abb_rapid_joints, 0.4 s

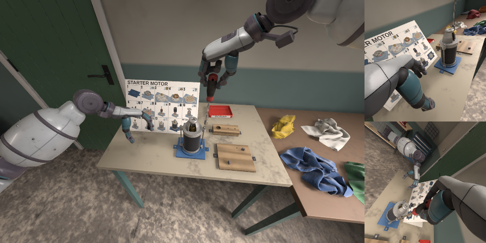R joints 142 50 -104 114 112 -48 -21, 644 -58 389, 19 2 -98, 19 98 6, 11, tips 23 37 152, 23 82 155, 9 55 79. L joints 49 56 -22 116 80 -70 5, 618 244 127, -18 -25 -95, -81 58 0, 84, tips 22 -6 153, 33 -110 155, 9 -110 154. Torso joints 466. Base. Camera 205 7 611, 73 7 -69, 9 -100 0
T_ROB_R: MoveAbsJ [141.5,50.0,-103.5,114.4,112.4,-48.4,-21.3], vmax, fine, tool0;
T_ROB_R: g_MoveTo 11.2;
T_ROB_R: Set_thumb [22.6,37.0,152.4];
T_ROB_R: Set_index [23.3,82.0,154.6];
T_ROB_R: Set_middle [8.9,55.3,78.5];
T_ROB_L: MoveAbsJ [49.0,56.3,-22.3,115.5,79.8,-70.2,5.3], vmax, fine, tool0;
T_ROB_L: g_MoveTo 84.0;
T_ROB_L: Set_thumb [21.6,-5.9,153.3];
T_ROB_L: Set_index [33.5,-110.2,154.7];
T_ROB_L: Set_middle [8.8,-110.4,154.3];
Set_torso [466.2];
Set_base [0.0,0.0,0.0];

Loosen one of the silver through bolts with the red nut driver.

T_ROB_R: MoveAbsJ [149.3,47.5,-110.1,122.4,83.7,-50.3,29.8], vmax, fine, tool0;
T_ROB_R: g_MoveTo 0.3;
T_ROB_R: Set_thumb [26.2,77.1,135.4];
T_ROB_R: Set_index [31.1,40.0,135.1];
T_ROB_R: Set_middle [8.8,55.3,79.0];
T_ROB_L: MoveAbsJ [49.2,56.2,-22.3,115.5,79.7,-70.3,5.3], vmax, fine, tool0;
T_ROB_L: g_MoveTo 84.5;
T_ROB_L: Set_thumb [21.7,-5.5,153.3];
T_ROB_L: Set_index [33.7,-110.0,154.6];
T_ROB_L: Set_middle [8.8,-110.7,154.4];
Set_base [0.1,0.2,0.0];
